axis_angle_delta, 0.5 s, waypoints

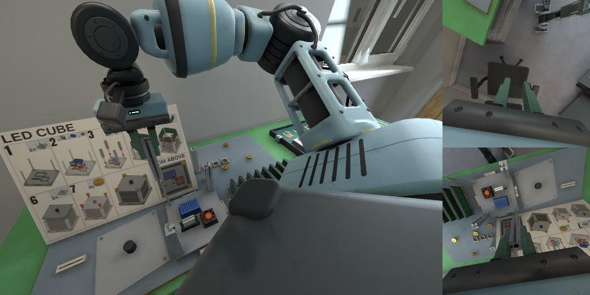R 460 -191 1062, 3 1 -100, 50 87 3, 19. L 346 381 1083, 0 0 -100, -97 25 0, 26. Base. Head -55 38. Camera 178 -71 1277, 45 -65 -62, -82 -57 0

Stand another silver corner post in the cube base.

right position: 0.3 0.1 -8.5; rotation: -0.35 0.94 -0.04 2.2; gripper: 0.0
left position: 0.0 0.0 0.0
base: 0.0 0.0 0.0
